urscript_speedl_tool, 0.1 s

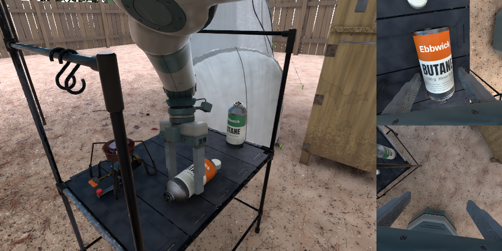R 502 -18 625, 0 100 0, 100 0 6, 128. L -14 391 452, 3 96 -27, 74 -20 -65, 84. Camera 429, -1 44 90, 100 2 0

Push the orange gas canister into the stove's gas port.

speedl(in_tool([0.000, 0.000, 0.000, 0.00, 0.00, 0.00]), a=5) # right
rq_move(0) # right
speedl(in_tool([0.000, 0.000, 0.000, 0.00, 0.00, 0.00]), a=5) # left
rq_move(87) # left
